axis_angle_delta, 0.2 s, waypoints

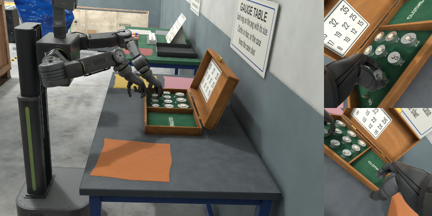R 461 -310 142, 0 0 -100, 100 0 0, 41, tips 12 13 105, 20 66 106, 6 66 106, -8 34 55, -18 33 50. L 562 -24 32, 0 0 -100, -97 26 0, 25, tips 12 -20 104, 20 -57 105, 4 -60 105, -9 -36 47, -18 -35 43. Base. Camera 471 -1783 703, 7 92 -39, 100 -5 7

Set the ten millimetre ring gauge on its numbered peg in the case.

right position: 0.0 0.0 0.0; rotation: -0.16 -0.04 -0.99 0.6; thumb: 0.0 0.0 0.0; index: 0.0 0.0 0.0; middle: 0.0 0.0 0.0; ring: 0.0 0.0 0.0; little: 0.0 0.0 0.0
left position: 0.0 0.0 -0.5; rotation: -0.24 0.15 0.96 0.5; gripper: 1.0; thumb: 0.2 -2.3 -0.8; index: -0.1 1.0 -0.3; middle: 0.0 1.3 -0.5; ring: 0.0 0.1 0.0; little: 0.0 0.0 0.0
base: 0.0 0.0 0.0
